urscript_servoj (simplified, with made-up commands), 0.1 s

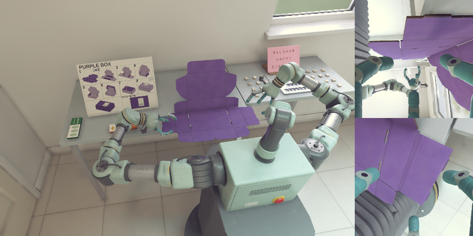R joints 89 57 -73 104 -100 102 -61, 469 -221 886, 1 47 -88, -20 -87 -46, 99, tips 0 -62 147, 47 27 147, -49 28 147. L joints 49 76 -46 105 -65 78 24, 430 276 867, 12 -87 -48, 88 32 -36, 71, tips 0 50 147, 36 -20 147, -34 -20 146. Torso joints 186. Base. Camera -358 354 1724, 69 -10 -72, -16 -99 -2
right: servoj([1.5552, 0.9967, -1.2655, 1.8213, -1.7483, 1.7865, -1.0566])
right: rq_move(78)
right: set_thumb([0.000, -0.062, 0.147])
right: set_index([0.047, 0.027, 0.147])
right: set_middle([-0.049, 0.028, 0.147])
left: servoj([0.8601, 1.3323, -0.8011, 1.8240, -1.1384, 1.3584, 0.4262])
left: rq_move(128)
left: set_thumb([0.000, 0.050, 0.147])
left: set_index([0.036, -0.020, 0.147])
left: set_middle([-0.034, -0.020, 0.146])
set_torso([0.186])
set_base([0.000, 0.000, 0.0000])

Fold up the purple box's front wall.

right: servoj([1.6235, 0.8832, -1.3289, 1.9590, -1.8903, 1.7919, -1.1078])
right: rq_move(109)
right: set_thumb([0.000, -0.054, 0.147])
right: set_index([0.037, 0.021, 0.147])
right: set_middle([-0.039, 0.022, 0.147])
left: servoj([0.7750, 1.4137, -0.7756, 1.8855, -1.0703, 1.3068, 0.1807])
left: rq_move(164)
left: set_thumb([0.000, 0.038, 0.147])
left: set_index([0.026, -0.014, 0.147])
left: set_middle([-0.024, -0.014, 0.146])
set_base([0.000, 0.000, -0.0004])
